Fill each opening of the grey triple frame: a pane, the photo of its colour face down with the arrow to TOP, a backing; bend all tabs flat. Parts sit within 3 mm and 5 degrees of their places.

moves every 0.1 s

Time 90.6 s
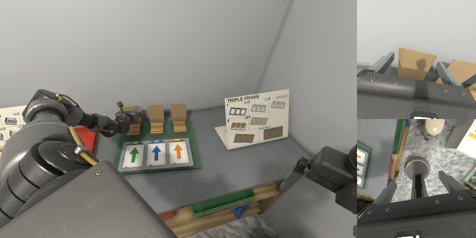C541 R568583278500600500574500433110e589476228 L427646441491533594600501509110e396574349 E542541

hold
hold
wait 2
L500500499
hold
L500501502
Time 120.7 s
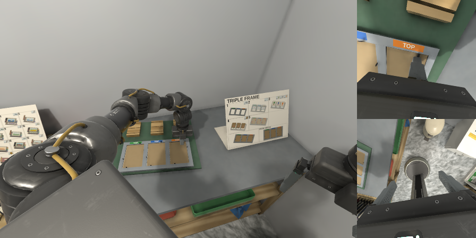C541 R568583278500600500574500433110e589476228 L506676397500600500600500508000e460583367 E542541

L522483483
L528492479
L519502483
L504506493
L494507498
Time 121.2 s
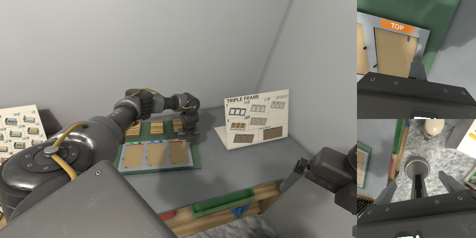C541 R568583278500600500574500433110e589476228 L514674391500600500600500508000e463582367 E542541

L489505500
L485509499
L483512499
L488515499
L493512499
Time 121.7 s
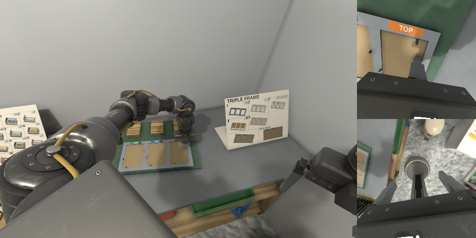C541 R568583278500600500574500433110e589476228 L509677390500600500600500508000e459584367 E542541

L495499496
L492489489
L487484475e477488504
L481487461e470487503
L476493451e467493500
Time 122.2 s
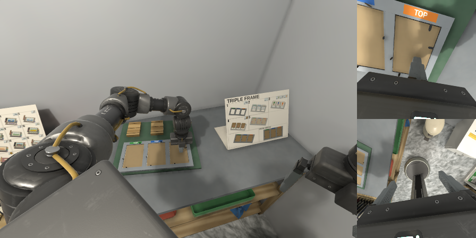C541 R568583278500600500574500433110e589476228 L503672379500600501600500508000e450581368 E542541

L475498449e469500497
L479501455e479498498
L484501466e487496499
L491504482e494497500
L496507497
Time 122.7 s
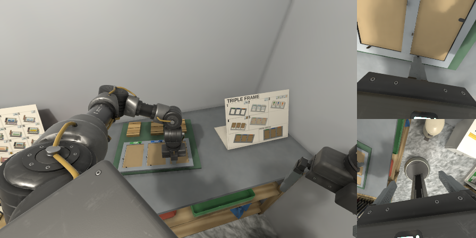C541 R568583278500600500574500433110e589476228 L495673362500600500600500508000e440579368 E542541

L499507507
L499505510
L498508514
L498512515
L499514511
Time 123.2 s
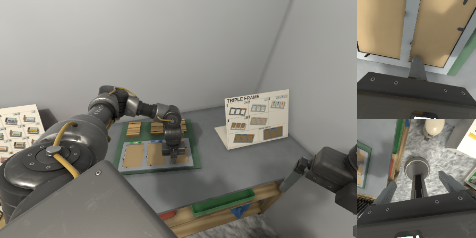C541 R568583278500600500574500433110e589476228 L494676367500600500600500508000e440580367 E542541

L499510506
L496495506
L491483510
L483483518
L478493522
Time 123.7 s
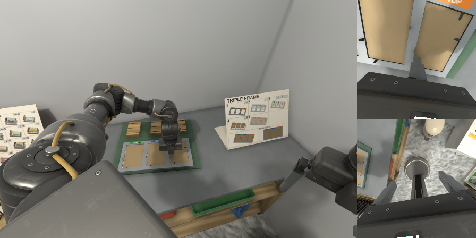C541 R568583278500600500574500433110e589476228 L489672373500600500600500508000e436577367 E542541

L484503517
L497506507
L507506501
L512505500
L515508501
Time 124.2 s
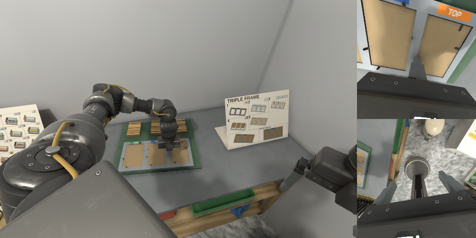C541 R568583278500600500574500433110e589476229 L489674377500600500600500508000e436577368 E542541

L515511501
L510512500
L506508500
L500496502
L496486507
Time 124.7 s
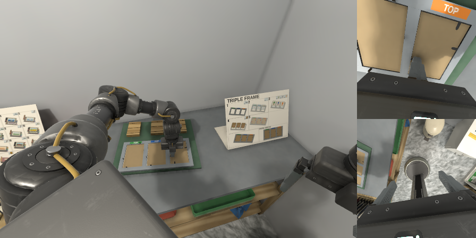C541 R568583278500600500574500433110e589476228 L492676377500600500600500508000e440579368 E542541

L487484518
L481489527
L480496525
L485499519
L491500510
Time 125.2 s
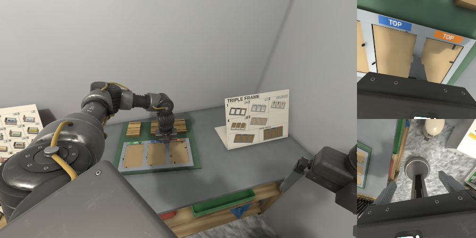C541 R568583278500600500574500433110e589476228 L484672387500600500600500508000e435575367 E542541

L496500505
L500500502
hold
hold
hold
L497503499
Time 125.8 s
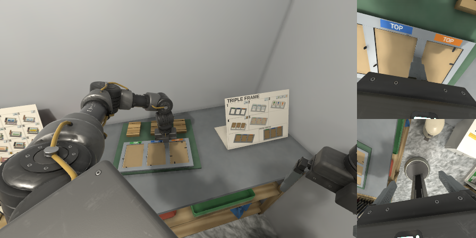C541 R568583278500600500574500433110e589476228 L484672388500600500600500508000e434575367 E542541

L495506499
L491507499
L490505499
L485508499
L484512499
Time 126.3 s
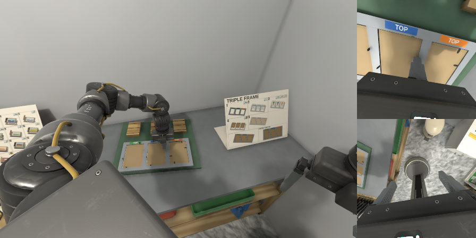C541 R568583278500600500574500433110e589476229 L479674389501600500600499508000e431576367 E542541

L487515499
L494512500
L497499503
L497487507
L495484518e501488503
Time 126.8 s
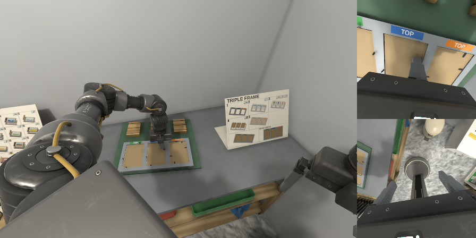C541 R568583278500600500574500433110e589476228 L477674390500600500600500508000e429576366 E542541

L492488528
L491495533
L492500529
L495504516
L499506502
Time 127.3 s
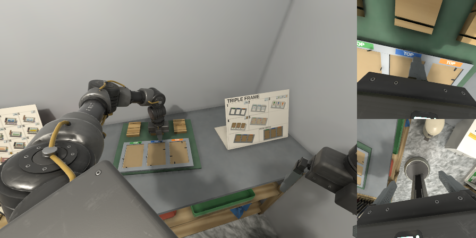C541 R568583278500600500574500433110e589476228 L473673402500600500600500508000e433574367 E542541

L500506492
L501505488
L501508486
L501511487
L500512491
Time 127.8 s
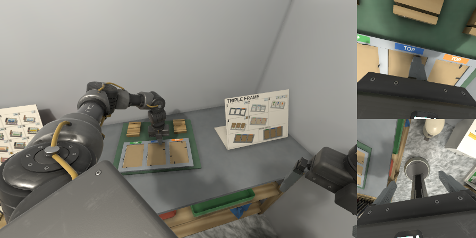C541 R568583278500600500574500433110e589476228 L474676397500600500600500508000e431575367 E542541

L499510494
L495499497
L488488499
L472484503
L456487505
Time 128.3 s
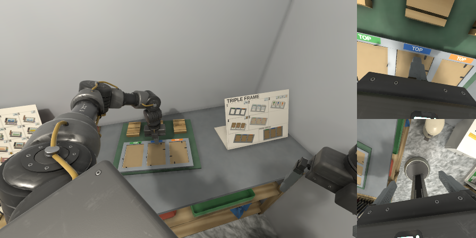C541 R568583278500600500574500433110e589476228 L466673397500600500600500508000e426574366 E542541

L445494506
L445498506
L451500505
L463501504
L479504499
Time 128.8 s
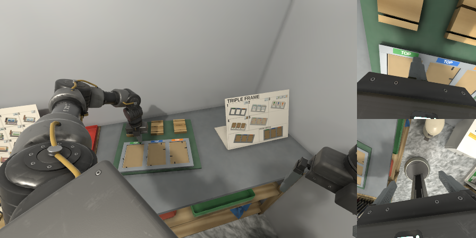C541 R568583278500600500574500433110e590476228 L443673399500600500600500508000e412569360 E542541

L493506495
L500506492
L501505490
L501508486
L501511485
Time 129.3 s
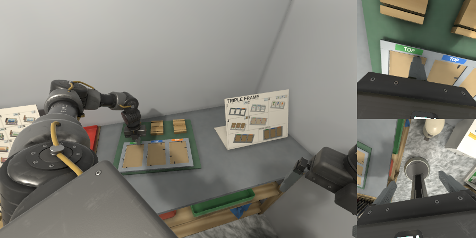C541 R568583278500600500574500433110e589476229 L442675395500600501600500508000e409569359 E542541

L501513491
L501510495
L506496494
L512483489
L523482483
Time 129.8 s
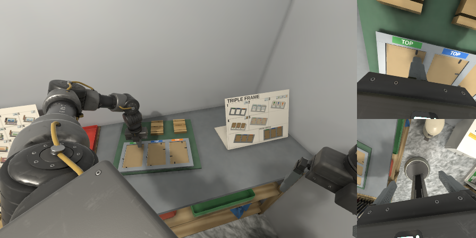C541 R568583278500600500574500433110e589476228 L446673391500600500600500508000e408569358 E542541

L527492478
L520502484
L505507493
L494507498
L489505499
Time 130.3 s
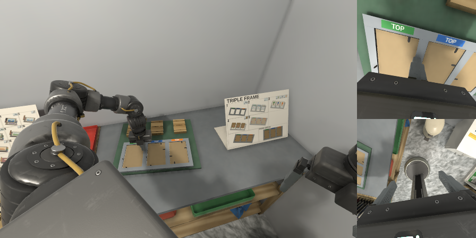C541 R568583278500600500574500433110e589476228 L451674386500600500600500508000e408570359 E542541

L485508498
L484511498
L489514499
L494511499
L500497497
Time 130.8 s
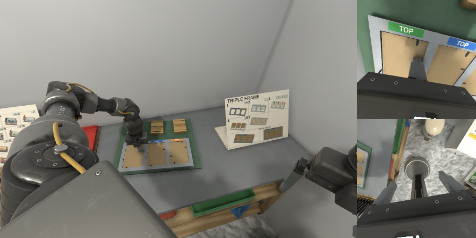C541 R568583278500600500574500433110e589476228 L447677385500600500600500508000e407570357 E542541

L504485492
L514483483e499491501
L520489474
L520496475
L514500482
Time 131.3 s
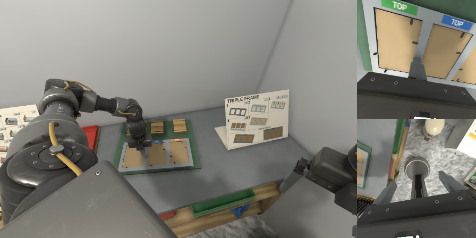C541 R568583278500600500574500433110e589476228 L453672376500600500600500508000e406568358 E542541

L509501489
hold
L501500498
hold
hold
hold
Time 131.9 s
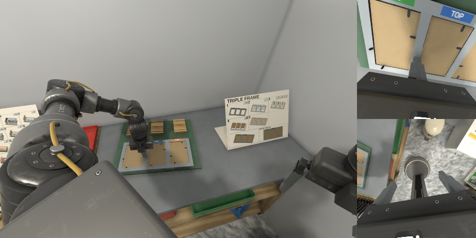C541 R568583278500600500574500433110e589476228 L455672373500600500600500508000e407569358 E542541

L503504500
L505507500
L508507500
L510505500
L514508501500500500500
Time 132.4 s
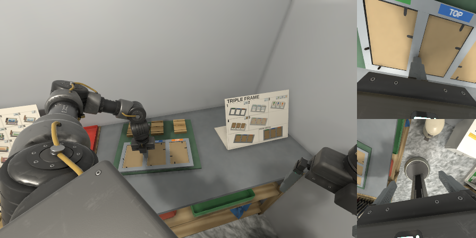C541 R568583278500600500574500433110e590476229 L458674374500600500600500508000e410570359 E542541

L514511501
L510513500
L505510500
L502497497
L502487492
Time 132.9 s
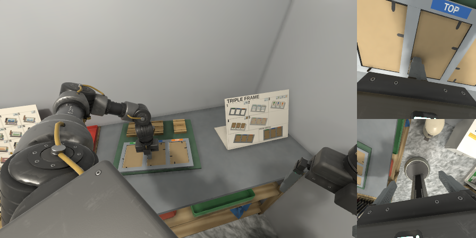C541 R568583278500600500574500433110e589476228 L461677373499600500600501508000e413573361 E542541

L503484482
L504488471
L505495467
L504499470
L502504484
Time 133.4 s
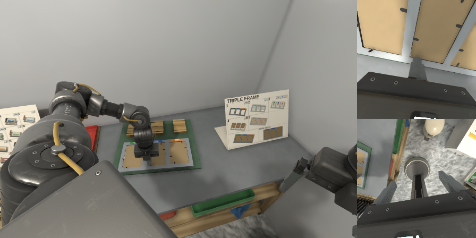C541 R568583278500600500574500433110e589476228 L463672361500600500600500508000e411572360 E542541

L501507498
L500507507
L499505510
L499508514
L498511515
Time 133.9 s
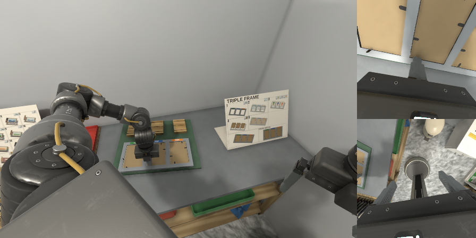C541 R568583278500600500574500433110e589476229 L463674364500600500600500508000e412573360 E542541

L499513510
L498511506
L495498501
L487488498
L472484493
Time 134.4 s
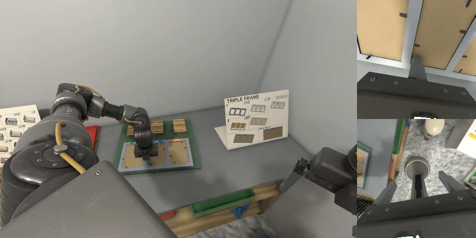C541 R568583278500600500574500433110e589476228 L461675365500600500600500508000e410572359 E542541

L458487488
L447493484
L446498482
L453500484
L465501489
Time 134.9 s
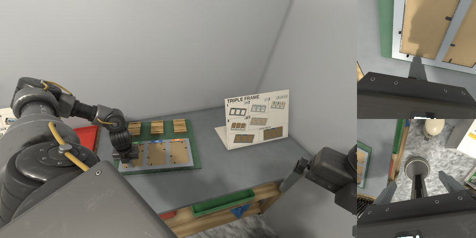C541 R568583278500600500574500433110e590476229 L438672358500600500600500508000e393562348 E542541

L480504497
L492507503
L499506508
L499505510
L499507514
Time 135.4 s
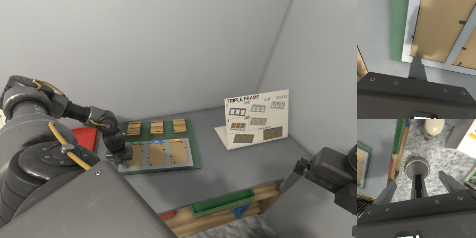C541 R568583278500600500574500433110e589476229 L432674359500600500600500508000e390561347 E542541

L498511514
L499513511
L499510507
L496495506
L491482510
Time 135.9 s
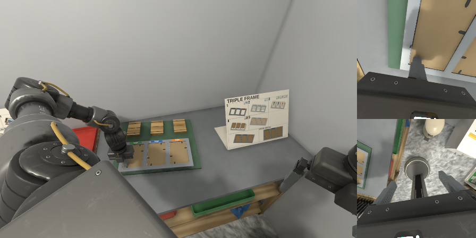C541 R568583278500600500574500433110e589476228 L431677363500600500600500508000e391562348 E542541

L483483517
L478493522
L485502517
L498506508
L508506502
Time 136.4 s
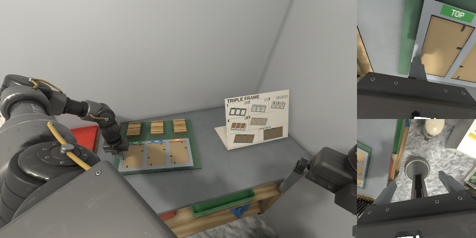C541 R568583278500600500574500433110e590476228 L425674371500600500600500508000e390560346 E542541

L511505500
L514507501
L514511501
L509513500
L505510500
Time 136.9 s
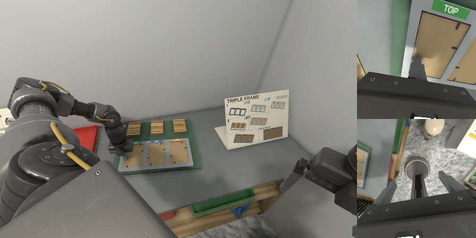C541 R568583278500600500574500433110e589476228 L430677371499600500600501508000e393563349 E542541

L504495499
L506480499
L510471498501500500500
L515473497502500500500
L512483497
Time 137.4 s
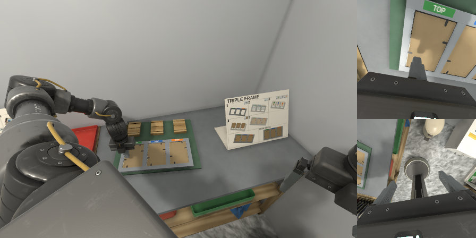C541 R568583278500600500574500433110e589476228 L434668370500600502600500508000e392560348 E542541

hold
hold
hold
hold
L507496498501500500540
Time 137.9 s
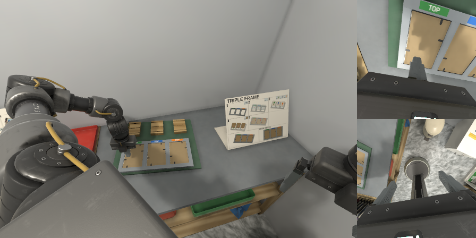C541 R568583278500600500574500433110e589476228 L435667370500600502600500508000e392560348 E542541

L516491496503500500540
L531483493505500501540
L542477491506500501540
L549474490507500501540e527507521
L551473490507500501540
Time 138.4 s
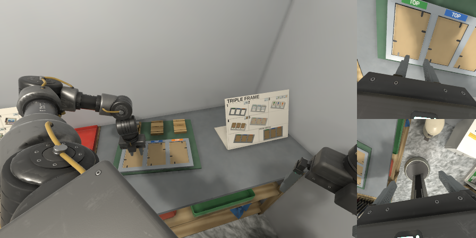C541 R568583278500600500574500433110e589476228 L451658366499599510600500509044e398562353 E542541

L548474490507500501540
L542478490506500501540e543502526
L532483493505500501538e539496522
L522488496503500501500e530493516
L512493497502500500500e518492509
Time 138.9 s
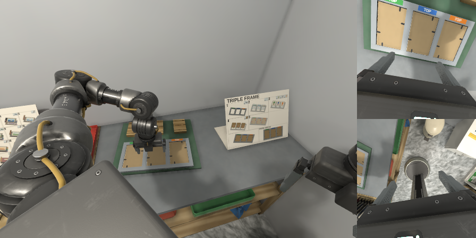C541 R568583278500600500574500433110e589476228 L469648363498598520600501509110e416562364 E542541

L506496498
L502499499500500500500
hold
hold
hold
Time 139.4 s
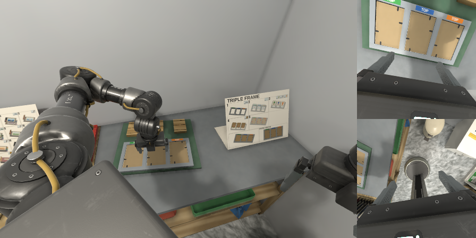C541 R568582278500600500574500433110e589476228 L471647362498598521600500509110e419561365 E542541

hold
hold
hold
hold
hold
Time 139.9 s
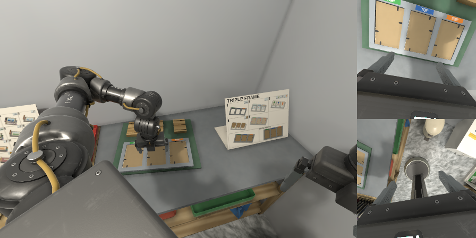C541 R568582278500600500574500433110e589476228 L471647362498598521600500509110e419561365 E542541

hold
hold
hold
hold
hold
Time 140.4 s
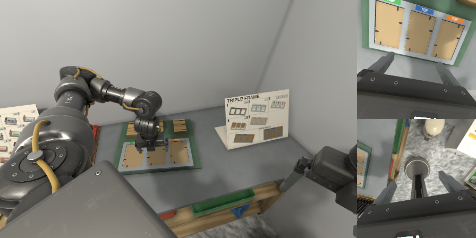C541 R568582278500600500574500433110e589476228 L471647362498598521600500509110e419561365 E542541

done
